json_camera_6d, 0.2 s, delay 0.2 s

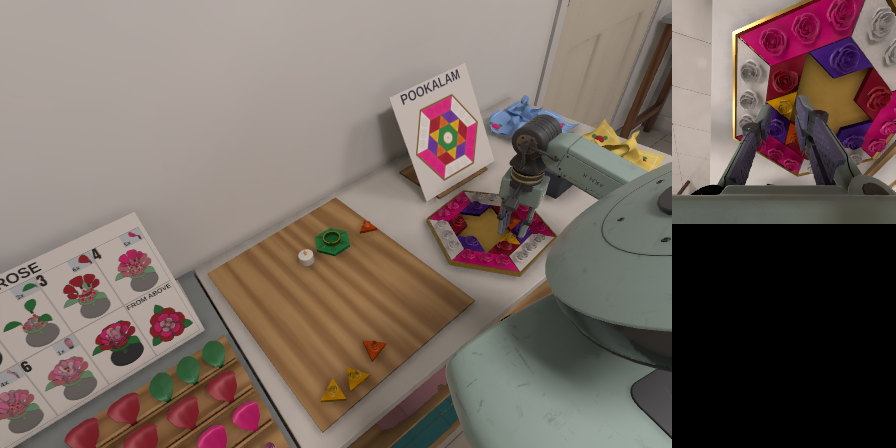R 420 7 949, 12 72 68, -78 -36 51, 31. Base. Camera 761, -12 -72 -68
{"arm": {"position": [0.420, 0.007, 0.949], "rotation": [-0.612, 0.595, -0.521, -0.782, -0.356, 0.512], "gripper": 0.031}, "base": [0.000, 0.000, 0.000]}

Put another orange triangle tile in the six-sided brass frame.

{"arm": {"position": [0.364, 0.023, 0.908], "rotation": [-0.724, 0.535, -0.436, -0.679, -0.443, 0.585], "gripper": 0.036}, "base": [0.000, 0.000, 0.000]}
